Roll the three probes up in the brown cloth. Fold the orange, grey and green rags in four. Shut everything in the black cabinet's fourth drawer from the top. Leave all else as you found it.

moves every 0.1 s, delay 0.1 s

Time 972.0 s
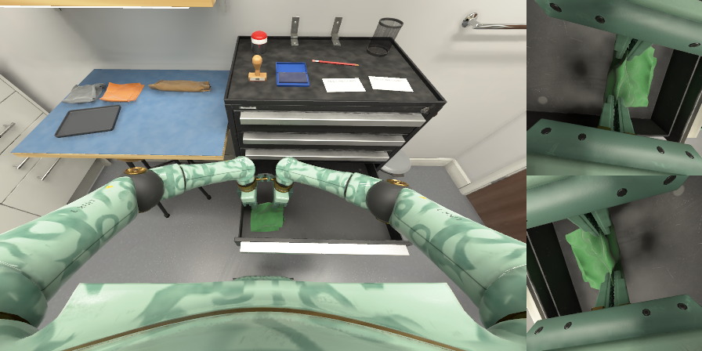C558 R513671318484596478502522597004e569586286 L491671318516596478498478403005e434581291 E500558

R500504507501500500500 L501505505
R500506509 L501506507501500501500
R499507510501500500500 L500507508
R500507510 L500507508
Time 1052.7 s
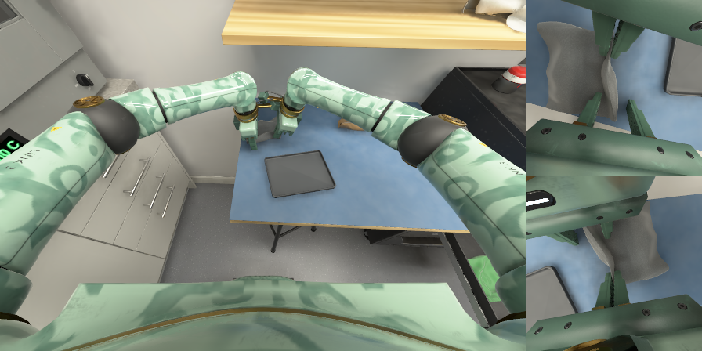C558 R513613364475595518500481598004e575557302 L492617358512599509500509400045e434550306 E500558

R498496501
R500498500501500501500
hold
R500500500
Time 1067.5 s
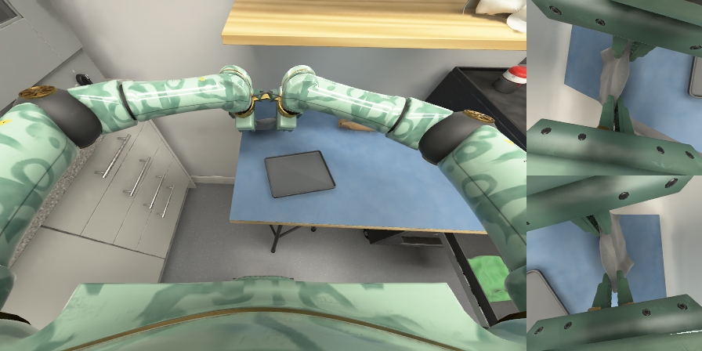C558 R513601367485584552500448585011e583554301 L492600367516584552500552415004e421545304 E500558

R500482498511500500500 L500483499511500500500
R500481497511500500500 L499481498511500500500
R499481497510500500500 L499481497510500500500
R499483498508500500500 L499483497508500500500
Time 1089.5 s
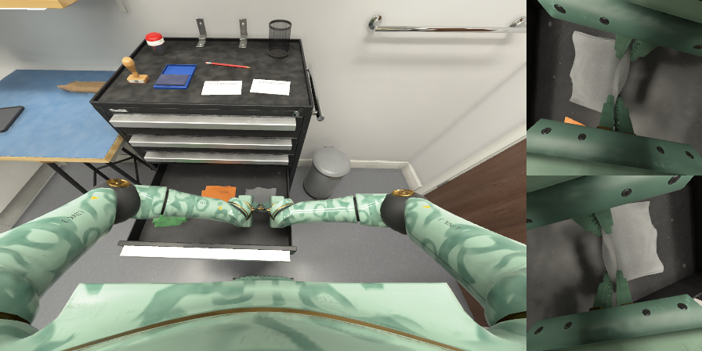C558 R510677316485591539502461592009e577589281 L488677317517591538498539408004e422584286 E500558

hold
R500499499499500500500 L500499500499500500510
R500499499498500500506 L500499499498500500509
R500499498496500500500 L500499498496500500500
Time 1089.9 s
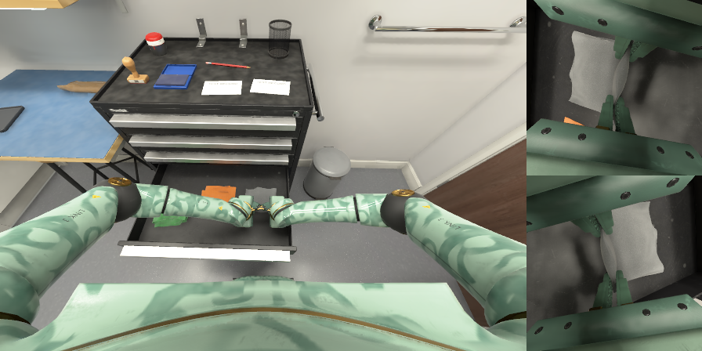C558 R510677316485591538502462592009e577589282 L488677317517591538498539408014e422583287 E500558

R499500498495500500512 L500499498495500500506
R499500498495500500500 L499500498495500500500
R500500497495500500506 L499500497495500500511
R500500496494500500500 L500500496494500500500
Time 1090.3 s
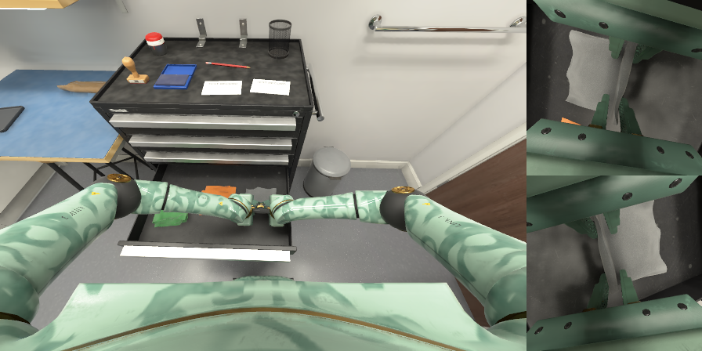C558 R509677316485593533502467594021e577587283 L488677316517593532498533406019e422582288 E500558

R500500496494500500500 L500500496494500501503
R500499497496500500500 L500500496496500501500
R500499498497500500500 L500500497497500500500
hold
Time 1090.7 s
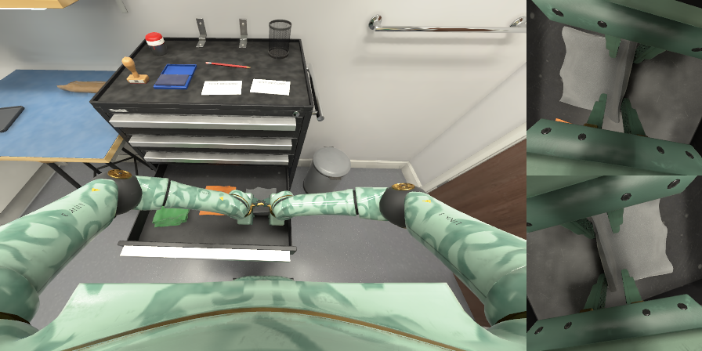C558 R509677314485596526502474597027e576586284 L488677315516596525497526403027e423580290 E500558

R500500500500500500503
hold
hold
hold
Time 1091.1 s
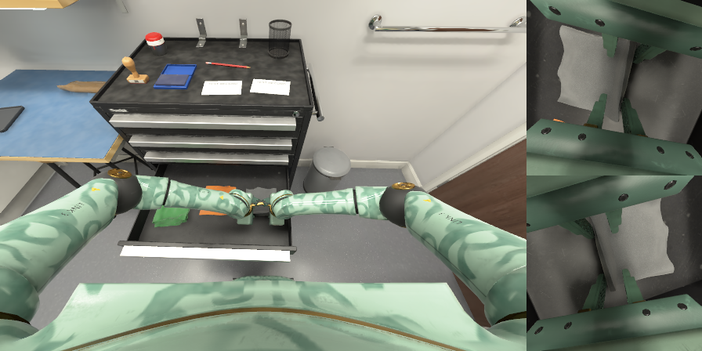C558 R509677314485596524502476597030e576586284 L488677314516596524497524403027e423580290 E500558

hold
R500500498498500500500 L500500498498500500500
R500500497496500500500 L500500497497500500500
R501500495494500501500 L499500495495500500500
R501501494493500501500 L499501493493500500500
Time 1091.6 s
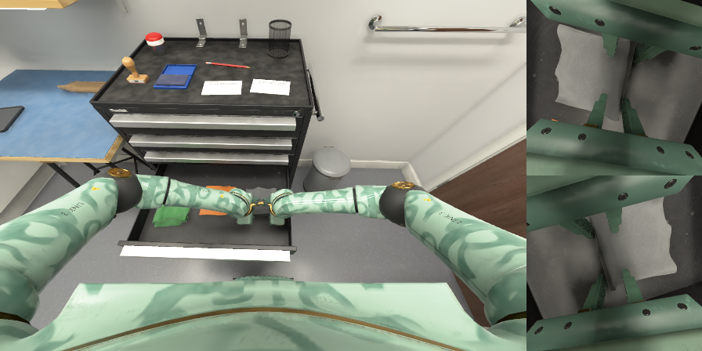C558 R509677313485597521502479598030e576586285 L488677314516597520498521402027e423580290 E500558

R501501493492500500500 L500501492492500501500
R500501492492500500500 L500500492492500501500
R500500492493500500500 L500500492493500500500
R500500492494500500500 L500500492493500500500
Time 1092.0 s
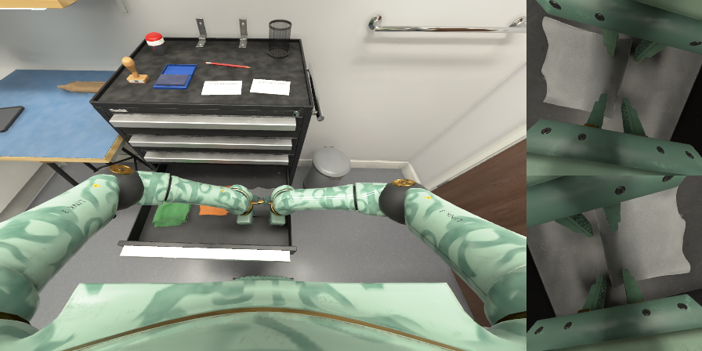C558 R510678310484598510503491600030e576585286 L488677310515598510498510401027e425578291 E500558

R500500492494500500500 L501500492493500500500
R500500492494499500500e498497503 L500500492494500500500
R499500493495500500500e498497503 L500500493495500500500
R499500494496500500500 L499500495496500500500
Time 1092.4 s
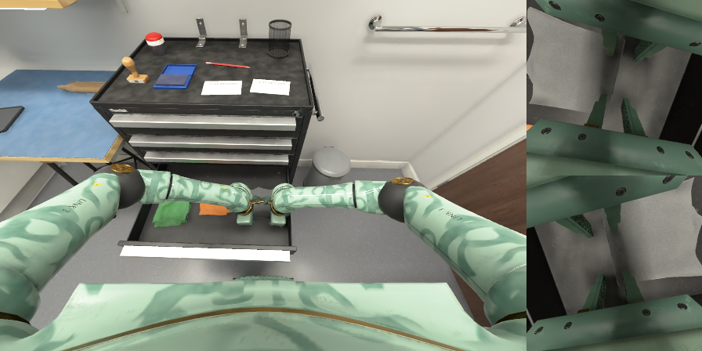C558 R510678307484599501502499600030e575584286 L488678307516599500498501400027e425578292 E500558

hold
R501499499 L500499499
hold
hold
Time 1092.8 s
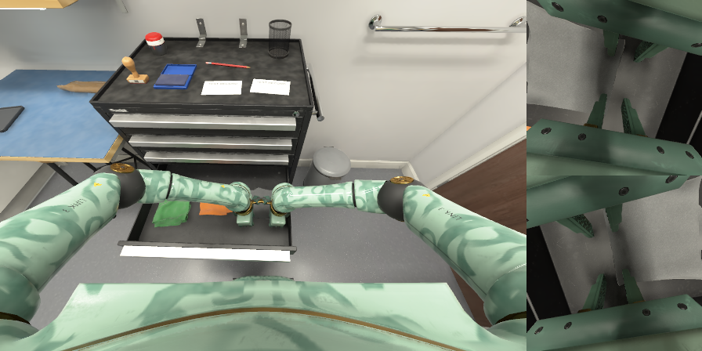C558 R510678306484599499502502600030e575584287 L488677306516599498498498400027e425578292 E500558

hold
R500494500 L499494500501500500500
R500486500501500500503 L499487500502500500504
R500478501503500500500 L500480500503501500500
R500474502504500500500 L501475501504501500503e492484508
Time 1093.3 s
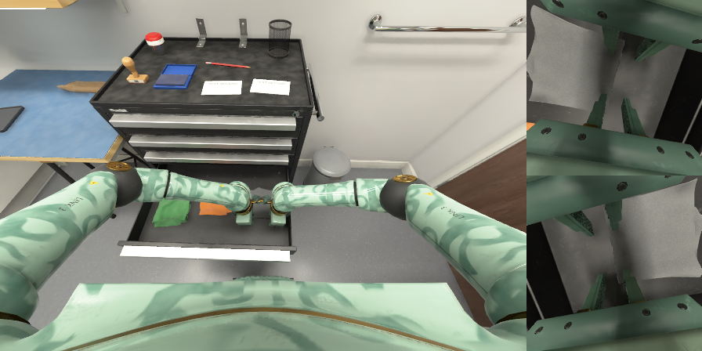C558 R510675306484599499502501600033e576583287 L488675306516599499498500400031e424577292 E500558

R500472503504500500500 L499473503505500500500
R500472504505500500504 L499473504505500500500
R500472507506500500500 L499473507505500500500
R501473510505500499500 L500473510505500500504
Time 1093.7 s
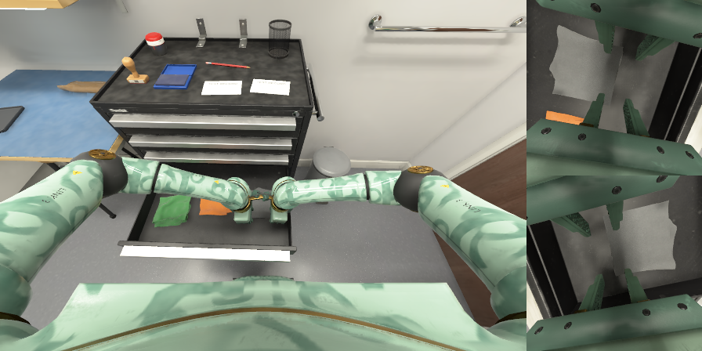C558 R510664307484599506502494600037e581577290 L487664308516599506497507400034e419570295 E500558

R501473514505500499500 L499473513505500500500
R500474515505500500504 L499474515506500500500
R500479514505500500500 L499479514505500500500
R501486511504500500500 L499485511503500500500
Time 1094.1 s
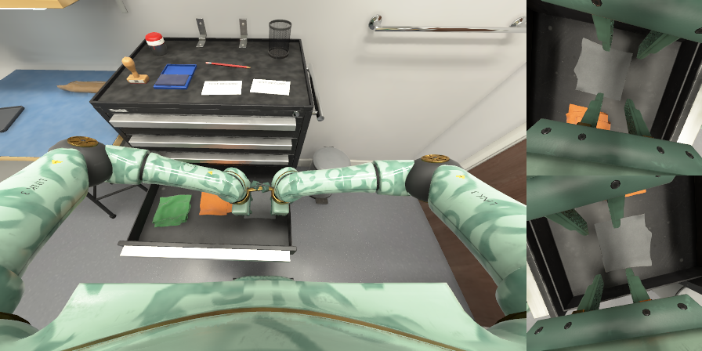C558 R510652313484598514502486599041e584572293 L487652313516598514497515401038e416564297 E500558

R501493505 L499492506
R500497502 L500497501
hold
hold
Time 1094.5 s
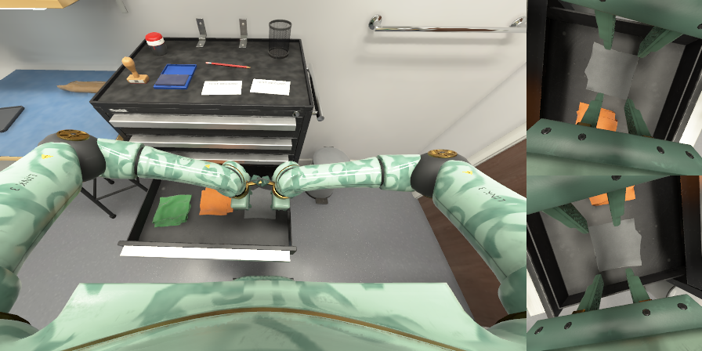C558 R510648316484597517503483598041e585570293 L487648316516597517497517402038e415561298 E500558

R503491500501500499500 L498491500502500501504
R507480501503500499505 L496480502503499502508
R512469502505500498500 L494469504505499502500
R516462505506500497504e515474506 L493462505506498502504
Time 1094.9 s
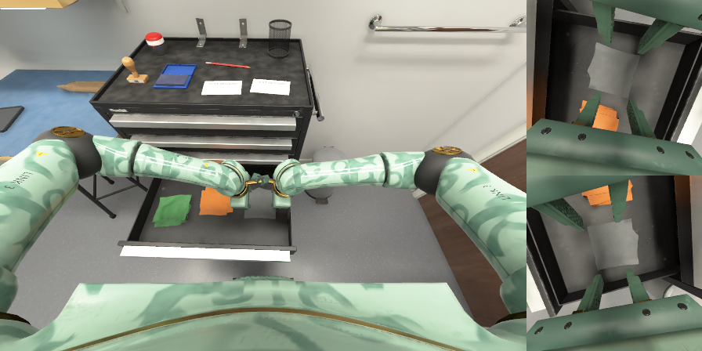C558 R511644316485597519502481598046e587568294 L486644316515597519497519402046e414559299 E500558

R518460506506500497500 L494459507506498503500
R520460508506500497503 L495460509506498503500e498471506
R522462509505500496500 L497462510506499503500
R523464511505501496503 L498464511506499504505
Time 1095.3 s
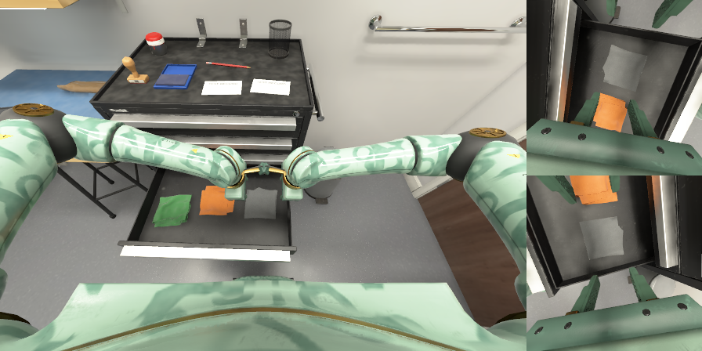C558 R519628319489595528501472596053e594557295 L484628319511595528499528404050e411548301 E500558

R525465513505501496500 L499465513505498504500
R528466515505501495503 L499466514504498504503
R530467517505502495500 L499468516504499504500
R529470518504502496500 L499471517505499504500
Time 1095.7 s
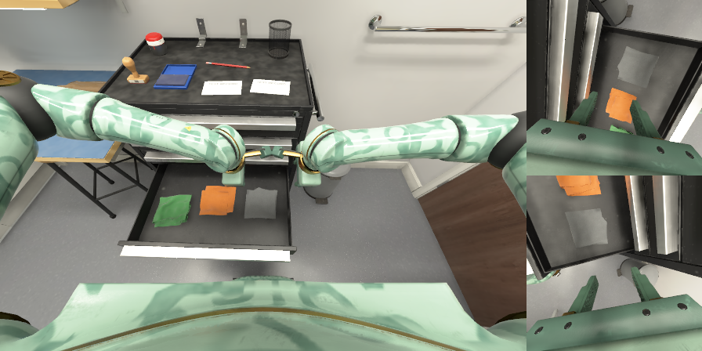C558 R529613324495593535500465594059e602546294 L483613325506593535500535406058e412537302 E500558

R525477515503501497500 L499476515504499504500
R519483512503501498500 L499483512503499503500
R510491506 L499492507
hold
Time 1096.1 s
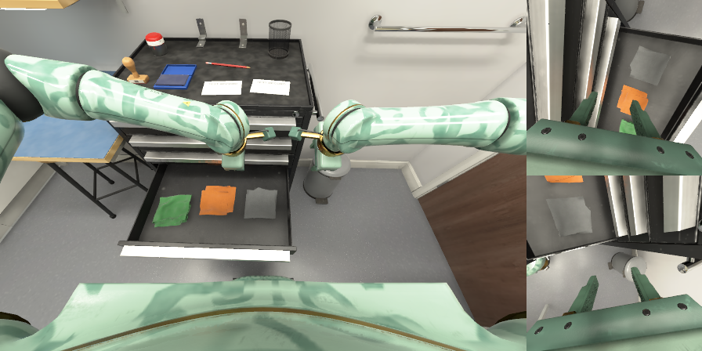C558 R540603330499592540501460592059e609540290 L482603331500591540499540409058e414530303 E500558

R500499500500500499500 L500499500
R500500500
hold
Re497487503
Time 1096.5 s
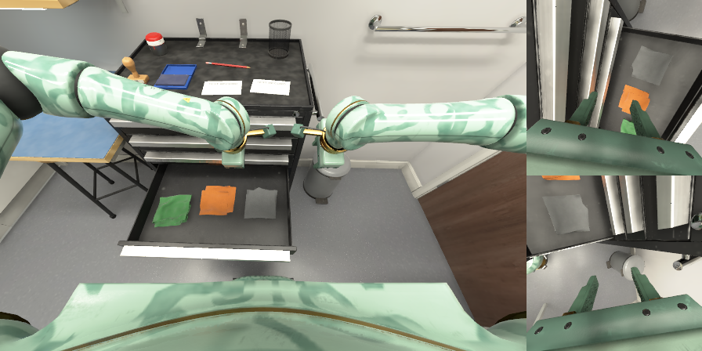C558 R541602331500591540500460591059e609539290 L483602332500591541499541409058e414529303 E500558

Re495476505
Re494471505
Re493471504
Re491470504
